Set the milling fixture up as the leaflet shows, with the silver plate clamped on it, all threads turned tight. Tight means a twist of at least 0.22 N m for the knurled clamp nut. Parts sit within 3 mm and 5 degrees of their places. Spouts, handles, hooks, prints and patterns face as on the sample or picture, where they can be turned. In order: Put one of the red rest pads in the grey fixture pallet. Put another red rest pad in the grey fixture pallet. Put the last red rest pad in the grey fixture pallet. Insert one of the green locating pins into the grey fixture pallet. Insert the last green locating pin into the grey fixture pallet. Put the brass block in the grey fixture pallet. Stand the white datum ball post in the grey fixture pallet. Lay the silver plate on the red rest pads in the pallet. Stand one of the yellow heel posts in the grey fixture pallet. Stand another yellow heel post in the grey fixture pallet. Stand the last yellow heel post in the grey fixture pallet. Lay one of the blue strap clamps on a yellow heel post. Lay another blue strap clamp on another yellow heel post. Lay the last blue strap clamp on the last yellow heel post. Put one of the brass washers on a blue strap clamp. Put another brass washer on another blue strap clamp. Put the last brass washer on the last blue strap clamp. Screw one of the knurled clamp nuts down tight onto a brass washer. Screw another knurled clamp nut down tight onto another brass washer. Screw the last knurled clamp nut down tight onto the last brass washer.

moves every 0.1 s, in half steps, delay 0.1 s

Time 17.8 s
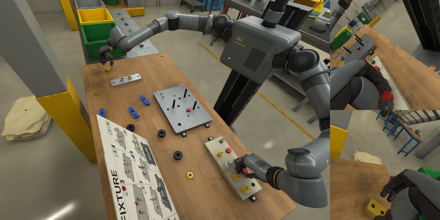C550 R416640464500600500405500532039t517519624i526574625m506575624r485575621e518584503 L595645298500600500536500407013t516469624i525439626m506440625r487446621e670601325

L491422514
L477422534500504500500
L463424552500506500500e484478492
L451444568500508500500e476488494
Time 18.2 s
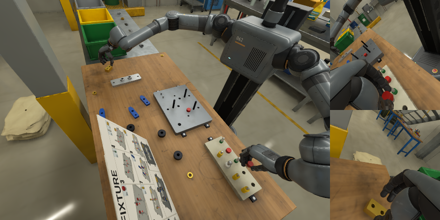C550 R416640464500600500405500532039t517519624i526574625m506575624r485575621e518583503 L592629302500600500535500406013t516469624i525439625m506440625r487446621e670596323

L443466578502508500500e466500496
L438482585502508500500e460508497
L436492585500510500500
L437496587500510502500
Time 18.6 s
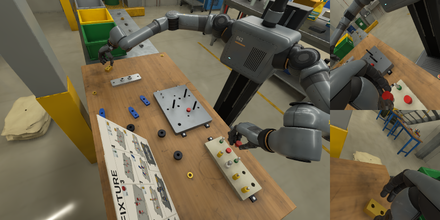C550 R416640464500600500405500532039t517519624i526574625m506575624r485575621e518584503 L580621318501600500529500404013t516469624i525439625m506440625r487447621e663595322

L437498587500508502500
L438500585500508500500t505481494
L439500587502508500500
L437500587502508501500
